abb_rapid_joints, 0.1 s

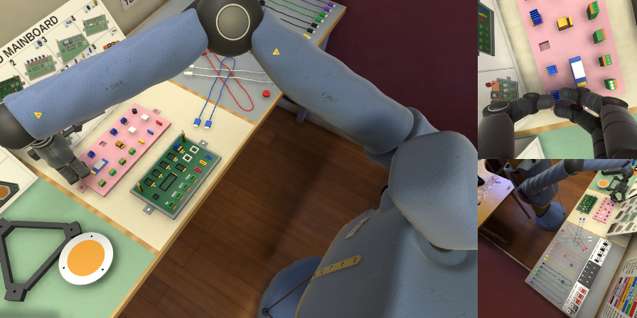R joints 124 -12 -128 67 -70 41 3, 855 185 766, 7 -15 -99, -95 30 -11, 2, tips 0 -16 159, 15 12 161, -15 5 158. Torso joints 321. Base. Camera 234 352 1618, 27 -44 -85, -83 -56 3
MoveAbsJ [124.2,-12.4,-127.6,67.4,-69.9,41.4,2.6], vmax, fine, tool0;
g_MoveTo 2.1;
Set_thumb [0.0,-16.1,159.2];
Set_index [15.2,12.0,160.8];
Set_middle [-15.2,4.9,158.4];
Set_torso [320.6];
Set_base [0.0,0.0,0.0];

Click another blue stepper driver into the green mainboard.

MoveAbsJ [123.8,-12.5,-127.6,67.4,-69.8,41.2,2.7], vmax, fine, tool0;
g_MoveTo 0.0;
Set_thumb [0.0,-12.3,157.7];
Set_index [15.2,5.6,157.8];
Set_middle [-15.2,4.9,158.3];
